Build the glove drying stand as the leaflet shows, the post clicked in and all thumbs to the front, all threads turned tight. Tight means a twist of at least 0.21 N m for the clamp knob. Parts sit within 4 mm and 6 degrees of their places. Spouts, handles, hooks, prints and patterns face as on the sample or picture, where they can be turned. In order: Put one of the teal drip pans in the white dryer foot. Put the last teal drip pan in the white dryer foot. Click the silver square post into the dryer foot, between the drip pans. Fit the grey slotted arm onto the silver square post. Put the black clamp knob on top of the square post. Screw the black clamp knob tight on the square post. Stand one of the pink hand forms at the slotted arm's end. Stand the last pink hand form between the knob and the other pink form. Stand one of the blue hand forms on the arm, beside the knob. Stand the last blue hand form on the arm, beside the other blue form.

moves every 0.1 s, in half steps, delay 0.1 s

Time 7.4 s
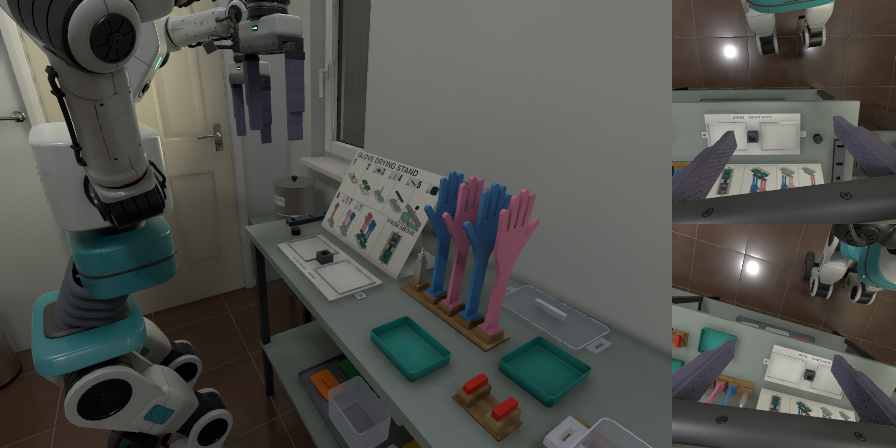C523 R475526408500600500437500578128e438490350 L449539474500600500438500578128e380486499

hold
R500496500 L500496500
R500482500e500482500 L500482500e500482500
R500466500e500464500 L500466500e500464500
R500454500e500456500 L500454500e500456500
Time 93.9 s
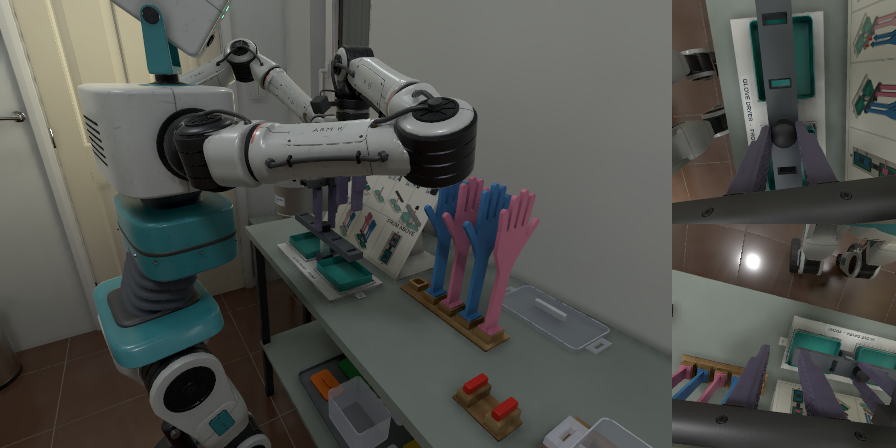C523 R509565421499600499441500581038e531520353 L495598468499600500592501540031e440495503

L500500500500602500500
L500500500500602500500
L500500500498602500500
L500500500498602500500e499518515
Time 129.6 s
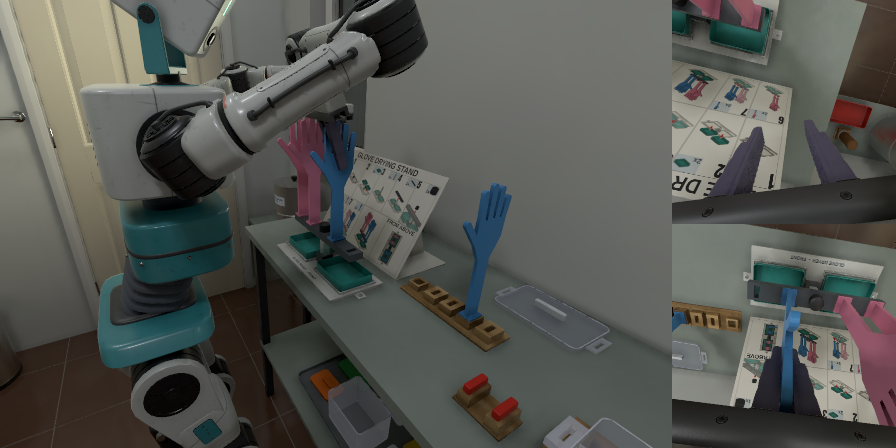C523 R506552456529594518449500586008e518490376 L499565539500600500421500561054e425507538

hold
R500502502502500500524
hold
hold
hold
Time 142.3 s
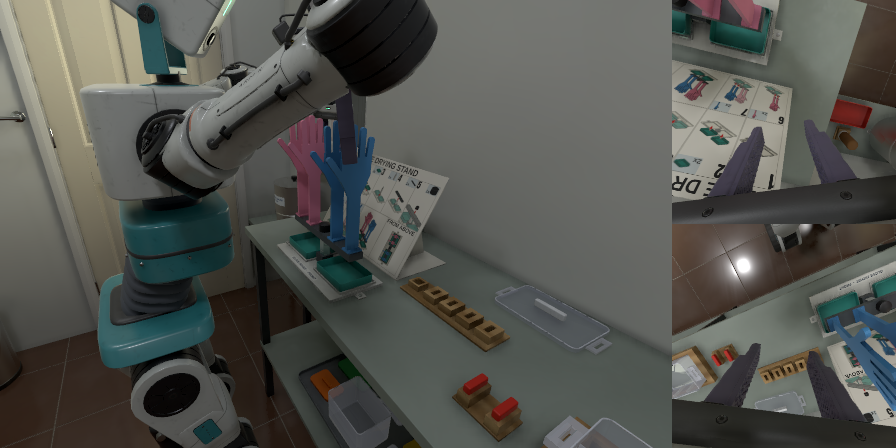C523 R509541400510599500509499600069e509497329 L499565539500600500421500561054e425507538

R520600463501534512500e495564452
R520592469503530512500
R517576476502524508500
R515554484501516506500
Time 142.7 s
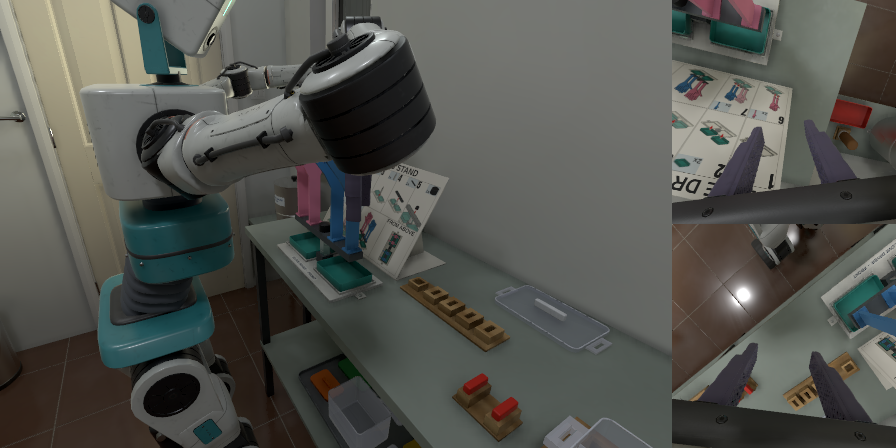C523 R514561393501600499531500595069e507510320 L499565539500600500421500561054e425507538

R508530492501510504500
R503512497500504500500
hold
hold
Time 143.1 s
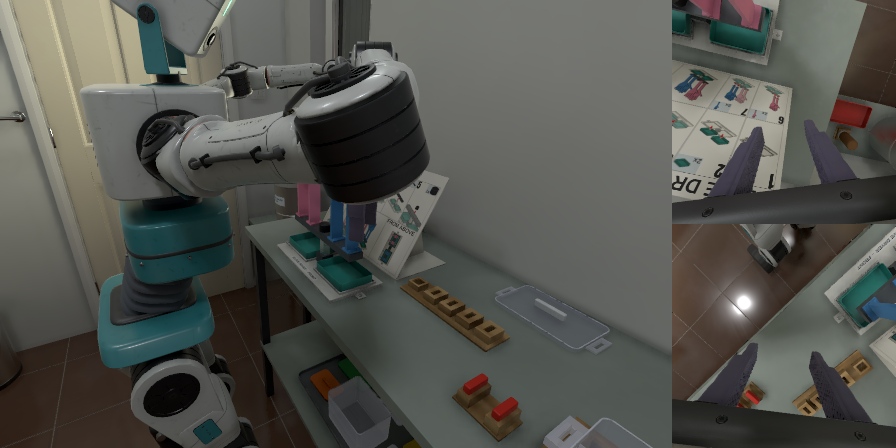C523 R515566392500600500536500593069e507513318 L499565539500600500421500561054e425507538

hold
hold
hold
hold
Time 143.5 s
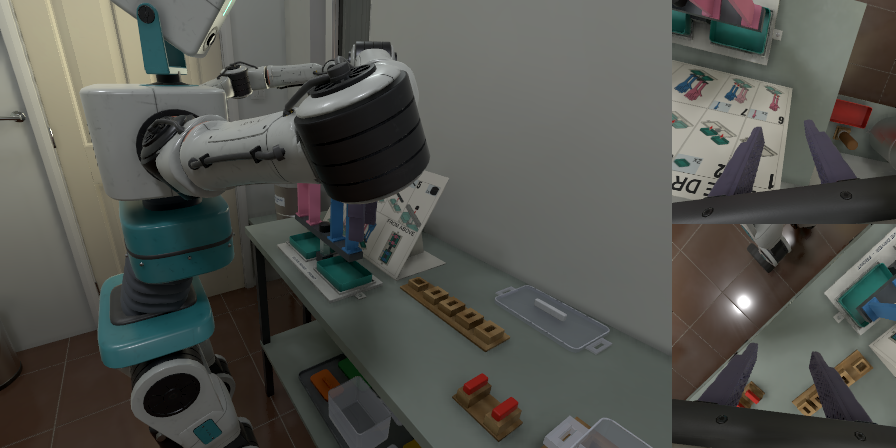C523 R515565392500600500536500593069e507513318 L499565539500600500421500561054e425507538

hold
hold
hold
hold
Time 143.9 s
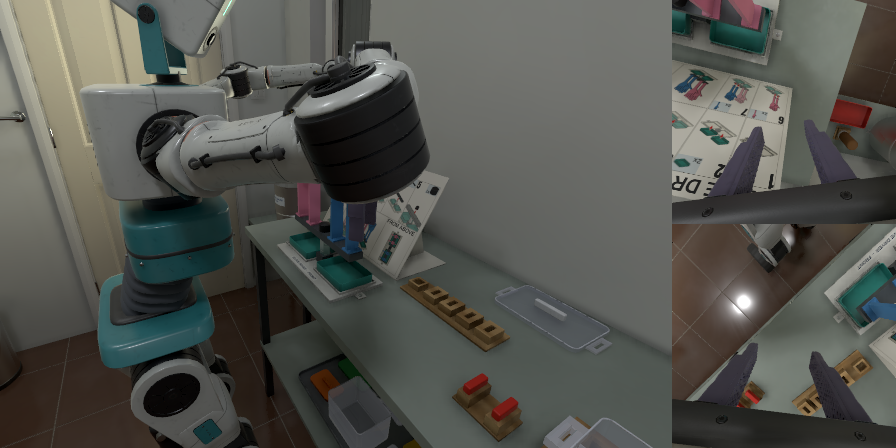C523 R515565392500600500536500593069e507513318 L499565539500600500421500561054e425507538

done
